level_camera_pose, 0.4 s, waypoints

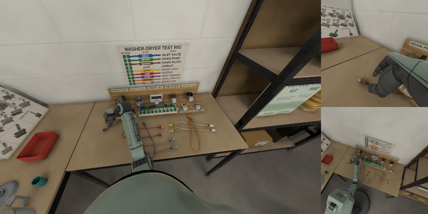R -384 647 456, -38 88 -28, -60 0 80, 14, tips 19 33 148, 20 80 150, 8 52 89, -13 48 79. Base. Head -17 46. Camera 1516, 0 72 70, 100 0 0
R404662364462588472440500580014t500500500i500500500m500500500r500500500 B500500500 E500500

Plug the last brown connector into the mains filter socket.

R398669359462588472441500580014t500501500i500499500r500501500
